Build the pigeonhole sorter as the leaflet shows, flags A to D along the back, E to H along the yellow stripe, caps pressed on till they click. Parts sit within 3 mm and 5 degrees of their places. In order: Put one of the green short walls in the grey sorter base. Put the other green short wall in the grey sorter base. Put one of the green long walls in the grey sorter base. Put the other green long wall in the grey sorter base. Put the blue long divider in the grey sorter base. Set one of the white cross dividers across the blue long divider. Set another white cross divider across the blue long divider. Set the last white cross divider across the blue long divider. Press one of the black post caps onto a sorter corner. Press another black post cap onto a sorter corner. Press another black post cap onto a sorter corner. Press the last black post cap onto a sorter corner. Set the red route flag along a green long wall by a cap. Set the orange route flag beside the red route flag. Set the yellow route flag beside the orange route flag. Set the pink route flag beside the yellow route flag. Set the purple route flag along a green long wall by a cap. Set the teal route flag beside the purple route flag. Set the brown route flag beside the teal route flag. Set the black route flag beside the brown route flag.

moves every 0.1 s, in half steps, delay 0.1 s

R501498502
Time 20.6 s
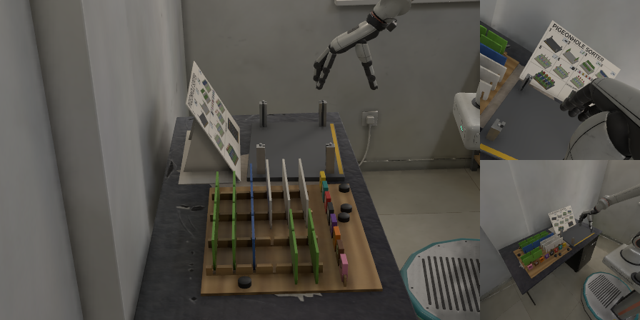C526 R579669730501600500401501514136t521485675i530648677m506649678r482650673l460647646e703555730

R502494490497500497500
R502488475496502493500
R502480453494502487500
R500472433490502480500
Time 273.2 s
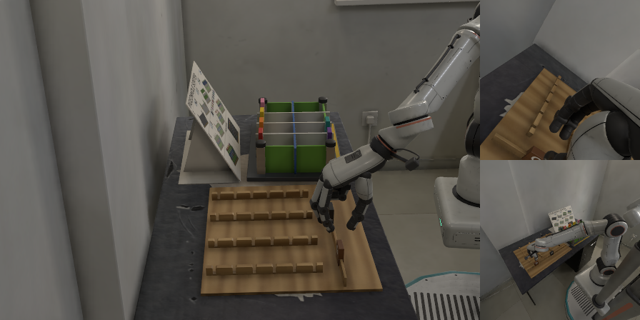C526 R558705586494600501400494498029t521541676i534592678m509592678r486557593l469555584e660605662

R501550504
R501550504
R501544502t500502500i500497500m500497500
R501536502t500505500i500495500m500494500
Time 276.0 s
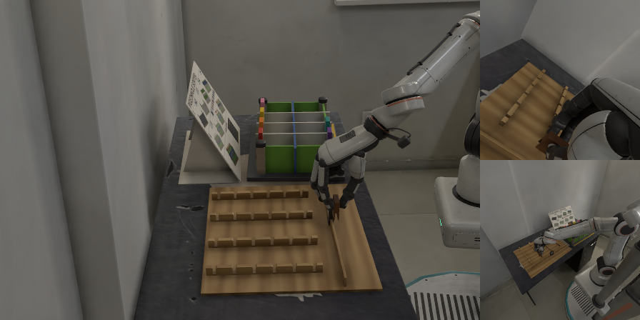C526 R556699606494600500400494498008t522550677i534580678m509579678r486560580l469559573e670604673

R492494609502502499500
R493494610
R492492609503502500500
R492492609
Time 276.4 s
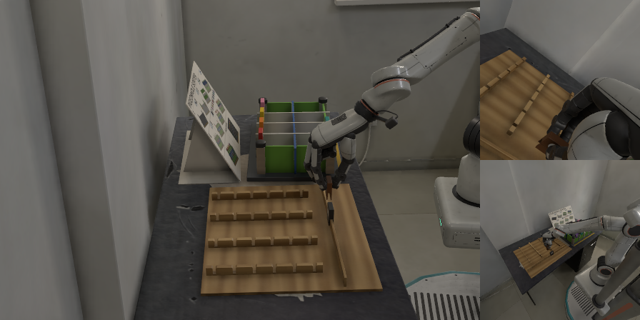C526 R555698629495600500400495498008t522550677i534580678m509579678r486560580l469559573e679604679

R493492610
R492492609
R492494609503502500500
R492494609
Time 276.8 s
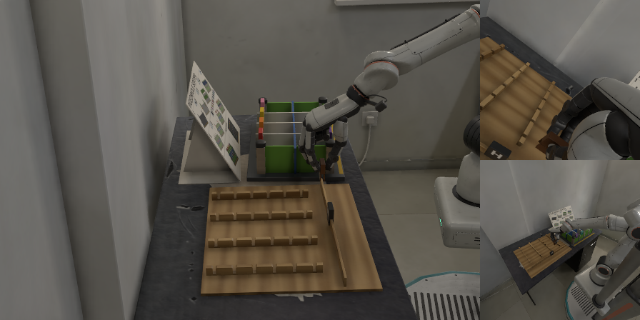C526 R552696652495600500400495498008t522550677i534580678m509579678r486560580l469559573e686604678

R493492607
R492492609503502500500
R491494611
R492496609
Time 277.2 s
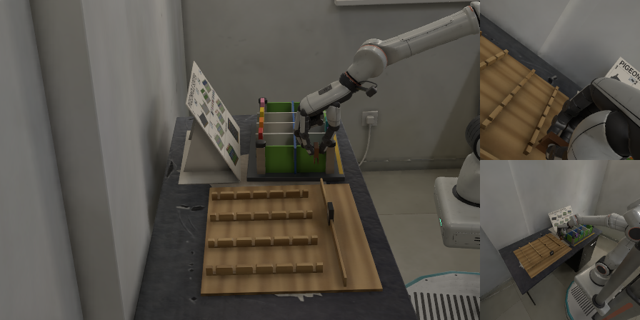C526 R550695676494600500400494499008t522550677i534580678m509579678r486560580l469559573e686604675

R493494607
R493494607t500513496i498493497m500494497r500501499
R493494607502502499500
R493494607
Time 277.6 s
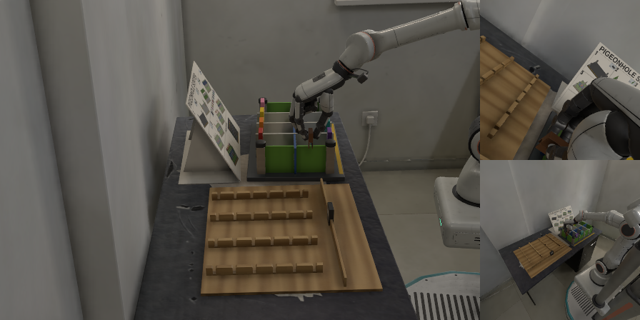C526 R548694699494600500400494499008t522550677i534580678m509579678r486560580l469559573e679604674

R497494606
R502494608
R509494607
R515494604
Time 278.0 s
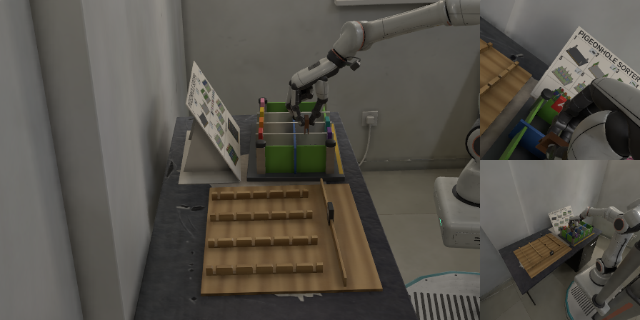C526 R547692722495600499400495500008t521550677i533580678m509579678r486561579l469559572e670604678

R526494605503502500500
R535494600
R548494591502502499500
R558498584
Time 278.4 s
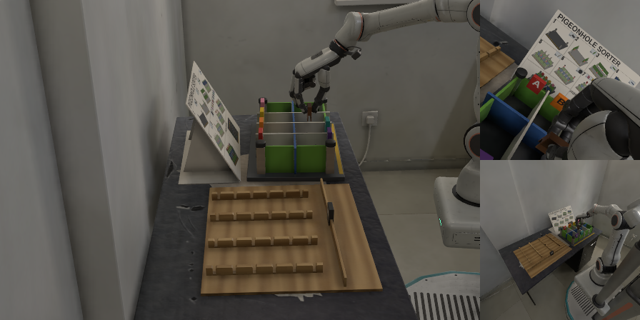C526 R552691745494600500400494500008t521550677i533580678m509579678r486561579l469559572e664604684

R559504573
R552512559
R534518539
R517520520
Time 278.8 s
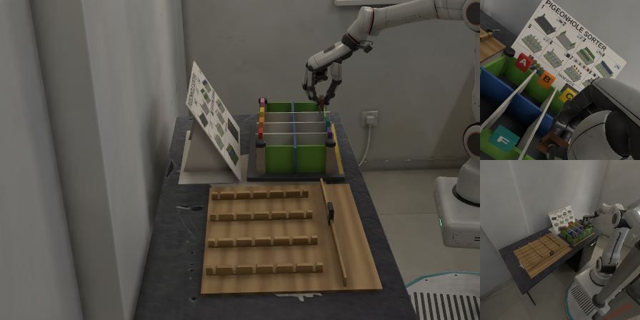C526 R564692761494600500400494501008t521550677i533580678m509579678r486561579l469559572e663605688

R507516505
R503504500
hold
hold
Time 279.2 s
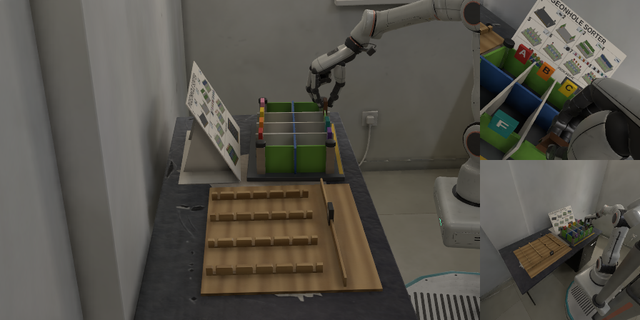C526 R566695764495600500400495501008t521550677i533580678m509579678r486561579l469559572e662605690

hold
hold
R500500497
hold
Ri499494498
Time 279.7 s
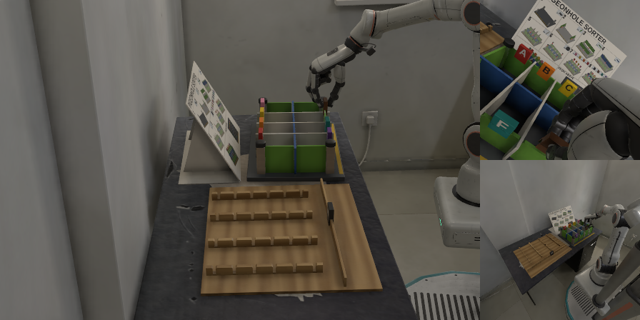C526 R566695764495600500400495501008t521550677i533580678m509579678r486561579l469559572e663605690

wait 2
R505508496
R506518495500498497500
R505522496
R502524499
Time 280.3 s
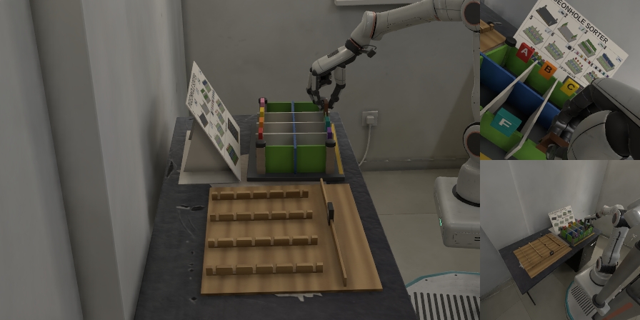C526 R566697763496600500400496500008t521550677i534580678m509579678r486561579l469559572e662605690

R502524499
R501520502
R502512499
R502504499
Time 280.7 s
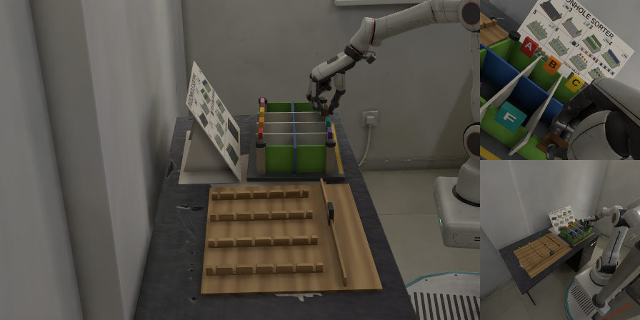C526 R566702763496600500400496500008t521550677i534580678m509579678r486561579l469559572e661606691

hold
hold
Rt500510497i499496499m500495498
Rt500503499i500499499m500498499
Rt500499500i500501500m500501500
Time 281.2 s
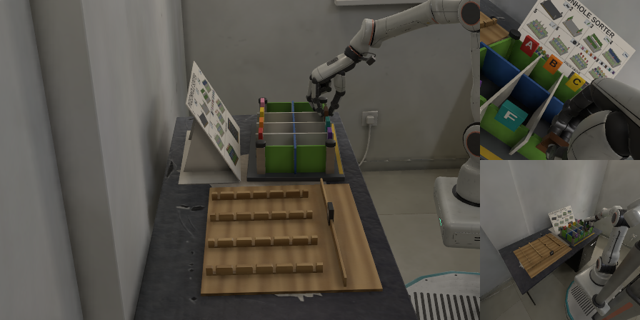C526 R566703763496600500400496500008t521550677i534580678m509579678r486561579l469559572e661606691

Rt500499500i500501500m500501500
Rt500499500i500502500m500502500
Rt500498500i500502500m500502500
Rt500494500i500506500m500507500r500499502l500499502
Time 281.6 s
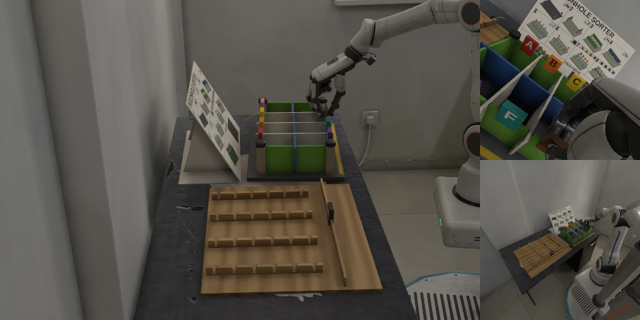C526 R566703763496600500400496500012t521548677i534582678m509581678r486561579l469559572e661606691

Rt500493500i500508500m500510500r500496504l500500504
Rt500495500i500507500r500498508l500498504
Rt500498500r500499506l502496505
Rr500500504l501497505
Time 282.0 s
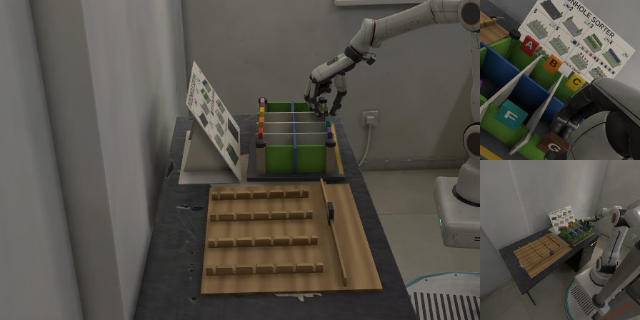C526 R566703763496600500400496500028t521541677i534590678m509591678r486557584l468558576e661606691

Rr500500503l501500503
Rr500500503l501500503
Rr500500503
R502496499r500500503l500500503
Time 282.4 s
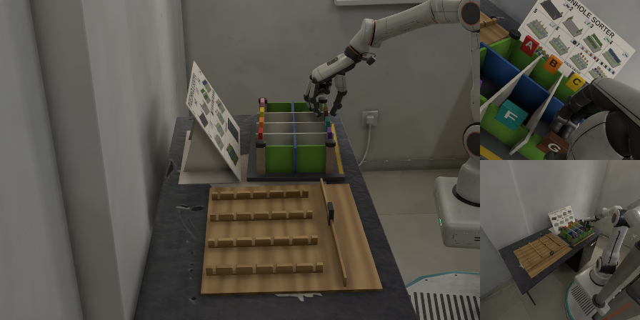C526 R566703763496600500400496500029t521541677i534591678m509592678r486557590l470555582e661606691

R502480499r500500503l500500502
R500462494l500500502
R498454470
R495458443
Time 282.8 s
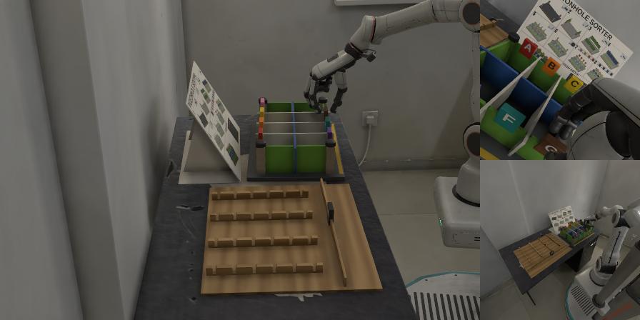C526 R566698762496600500400496500029t521541677i534591678m509592678r486557594l470555585e663605688

R494474415
R492490400
R493498395498498501500
R493500392
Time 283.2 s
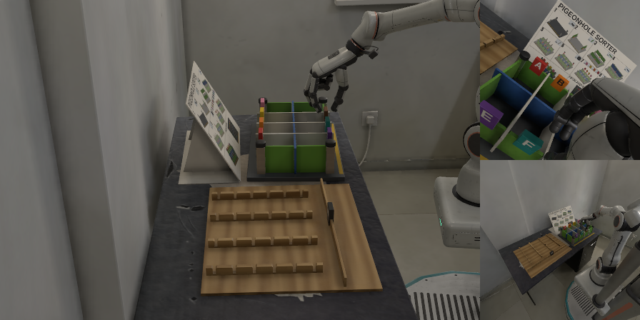C526 R565694746496600501400496500029t521541677i534591678m509592678r486557594l470555585e670604679

R493500392
R491500393
R493500395
R493500395498498501500
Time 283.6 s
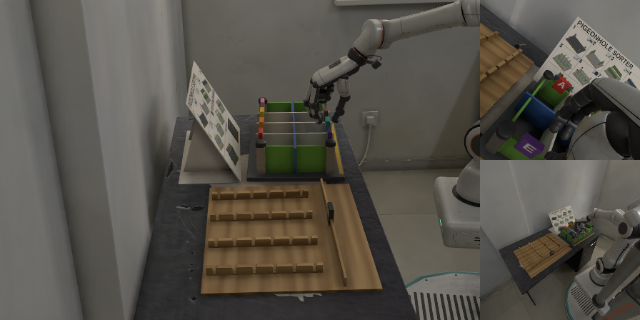C526 R564694723496600501400496500029t521541677i534591678m509592678r486557594l470555585e680604670

R491498393
R491500396
R493500395497500503500
R493500395
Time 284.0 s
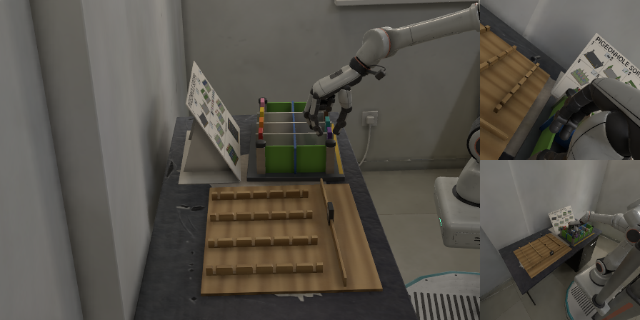C526 R562694700496600501400496499029t521541677i534591678m509592678r486557594l470555585e691605669

R493500395
R491500393498498501500
R493500395
R493500392496498501500
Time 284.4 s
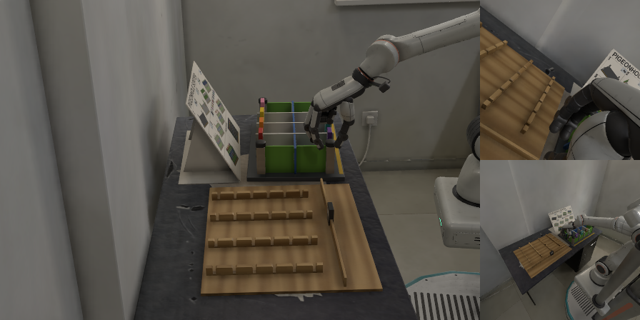C526 R560694677495600502400495499029t521541677i534591678m509592678r486557594l470555585e696607674

R491502393
R493502395
R493504392
R494510396
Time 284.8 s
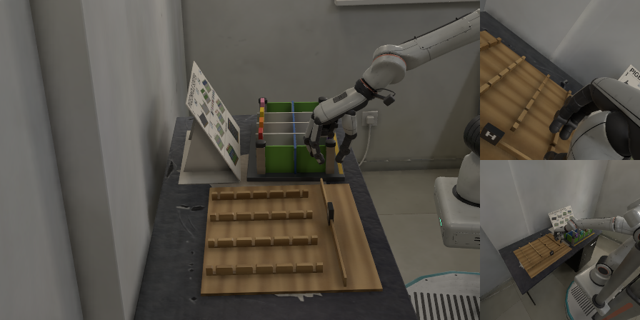C526 R559695654495600501400495499029t521541677i534591678m509592678r486557594l470555585e693606680

R493524410
R495536430
R498538459496498501500
R500532484
